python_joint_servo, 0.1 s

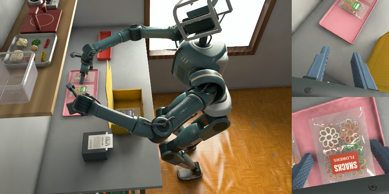R joints 80 22 -82 54 -112 71 35, 680 -189 23, 35 -1 -94, -3 -100 0, 97. L joints 94 45 -72 63 -65 82 -48, 607 241 246, 24 -62 -75, -93 -36 0, 38. Torso joints 307. Base. Camera 373 991 1117, -5 -67 -74, -100 7 0
right.servo_j([1.392, 0.383, -1.427, 0.940, -1.954, 1.236, 0.618])
right.gripper.move(0.097)
left.servo_j([1.639, 0.790, -1.262, 1.104, -1.136, 1.430, -0.846])
left.gripper.move(0.038)
torso.move(0.307)
base.move(0.000, 0.000, 0.000)

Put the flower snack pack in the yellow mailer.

right.servo_j([1.392, 0.385, -1.427, 0.945, -1.955, 1.235, 0.621])
right.gripper.move(0.096)
